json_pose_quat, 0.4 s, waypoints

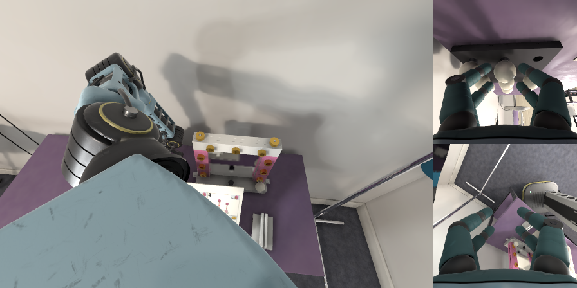R 464 -259 1120, -1 0 -100, -100 9 0, 39, tips 18 -27 131, 19 28 131, -19 27 131, -19 -27 131. L 136 576 795, -41 43 -81, -72 -69 0, 42, tips 19 29 131, 19 -29 131, -19 -29 131, -19 29 131. Base. Head 52 56. Camera 97 57 1542, 34 44 -83, 79 -61 0
{"right": {"position": [0.464, -0.259, 1.120], "rotation": [0.003, 0.674, -0.738, -0.001], "gripper": 0.039, "thumb": [0.018, -0.027, 0.131], "index": [0.019, 0.028, 0.131], "middle": [-0.019, 0.027, 0.131], "ring": [-0.019, -0.027, 0.131]}, "left": {"position": [0.136, 0.576, 0.795], "rotation": [0.122, -0.874, 0.373, 0.286], "gripper": 0.042, "thumb": [0.019, 0.029, 0.131], "index": [0.019, -0.029, 0.131], "middle": [-0.019, -0.029, 0.131], "ring": [-0.019, 0.029, 0.131]}, "base": [0.000, 0.000, 0.000], "head": [0.909, 0.978]}

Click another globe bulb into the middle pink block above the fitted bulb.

{"right": {"position": [0.463, -0.260, 1.120], "thumb": [0.018, -0.028, 0.131], "index": [0.019, 0.027, 0.131], "middle": [-0.019, 0.028, 0.131], "ring": [-0.019, -0.028, 0.131]}, "left": {"position": [0.136, 0.575, 0.784], "rotation": [0.122, -0.875, 0.374, 0.283], "gripper": 0.040, "thumb": [0.019, 0.027, 0.131], "index": [0.019, -0.027, 0.131], "middle": [-0.019, -0.026, 0.131], "ring": [-0.019, 0.026, 0.131]}, "head": [0.906, 0.978]}
